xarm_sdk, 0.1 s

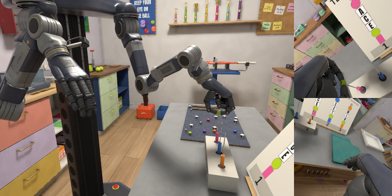R 355 -240 250, 0 0 -100, 100 0 0, 96, tips 15 -12 123, 21 106 124, 4 106 125, -13 107 122, -28 104 102. L 595 161 157, 0 0 -100, -89 -45 0, 3, tips 18 -33 106, 18 -58 108, 6 -44 68, -10 -41 61, -22 -40 55. Base. Camera 826 -493 412, -64 72 -28, 75 66 -2
right.set_servo_cartesian([355.0, -240.1, 249.6, -179.9, -0.1, 89.9])
right.set_gripper_position(850)
right.move_thumb(14.9, -12.0, 123.1)
right.move_index(21.1, 105.6, 124.2)
right.move_middle(3.9, 106.3, 125.3)
right.move_ring(-12.5, 106.7, 121.6)
right.move_little(-28.2, 104.3, 102.2)
left.set_servo_cartesian([595.2, 161.0, 157.3, 180.0, -0.2, -63.4])
left.set_gripper_position(24)
left.move_thumb(17.7, -33.3, 106.2)
left.move_index(18.3, -58.3, 108.0)
left.move_middle(6.3, -43.7, 68.2)
left.move_ring(-9.8, -40.9, 60.7)
left.move_little(-21.7, -40.3, 55.5)
base.move(0.0, 0.0, 0.0)

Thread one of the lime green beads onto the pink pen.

right.set_servo_cartesian([355.0, -240.1, 249.5, -179.8, -0.1, 89.9])
left.set_servo_cartesian([595.7, 161.8, 153.7, 180.0, -0.2, -63.4])
left.set_gripper_position(4)
left.move_thumb(18.1, -34.9, 105.6)
left.move_index(19.2, -55.3, 107.2)
left.move_ring(-9.9, -41.0, 60.4)
left.move_little(-21.3, -40.0, 55.8)
base.move(0.1, 0.0, 0.0)
